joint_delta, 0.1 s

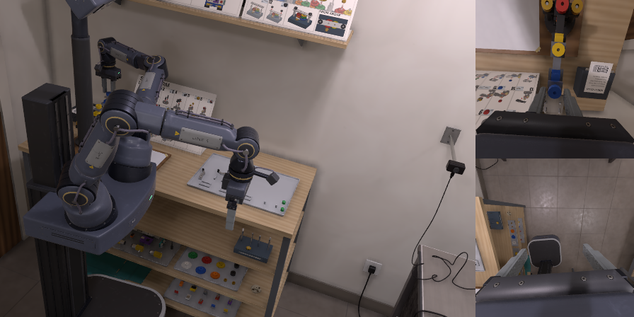R joints -16 31 -7 71 -16 82 13, 528 -188 360, 0 0 -100, 0 -100 0, 110. L joints 103 53 -76 57 71 92 106, -283 648 217, 0 0 -100, -99 14 0, 34. Torso joints 584. Base. Camera 665 -1159 1136, -13 84 -52, 97 23 13

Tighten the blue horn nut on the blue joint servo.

L492509475507520505753500 B500500500
